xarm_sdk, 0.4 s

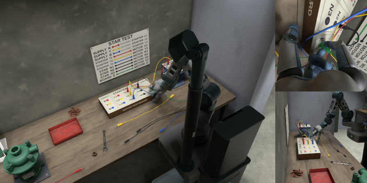R 593 -66 838, 72 0 -69, 60 -48 64, 55, tips 0 -97 156, 25 0 161, 0 -23 98, 4 0 143. Base. Camera -532 624 2006, 67 -32 -67, -49 -87 -7
arm.set_servo_cartesian([592.7, -66.0, 838.0, 137.3, -20.4, 69.3])
arm.set_gripper_position(290)
arm.move_thumb(0.0, -97.1, 156.3)
arm.move_index(25.1, 0.0, 161.1)
arm.move_middle(0.0, -23.4, 97.9)
arm.move_ring(4.4, 0.0, 143.1)
base.move(0.0, 0.0, 0.0)

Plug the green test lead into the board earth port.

arm.set_servo_cartesian([594.7, -66.8, 837.0, 137.3, -20.2, 69.2])
arm.set_gripper_position(286)
arm.move_thumb(0.0, -96.1, 156.3)
arm.move_index(34.1, 0.0, 161.1)
arm.move_middle(0.0, -23.9, 97.9)
arm.move_ring(-6.7, 0.0, 151.2)
